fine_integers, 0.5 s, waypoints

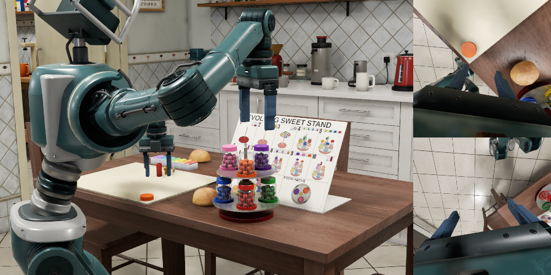R 339 -362 370, -1 0 -100, 0 100 0, 110. L 314 317 105, 1 -1 -100, 91 -41 1, 59. Base. Camera -233 -1522 575, 36 92 -18, 93 -37 -2
33878,-36201,37038,12,-31325,-64,11000,31428,31745,10529,26286,17028,74,5882,0,0,0

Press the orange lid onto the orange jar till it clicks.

33878,-36202,37026,12,-31327,-51,11000,28167,35246,6189,26308,17047,81,5882,12,-13,-4
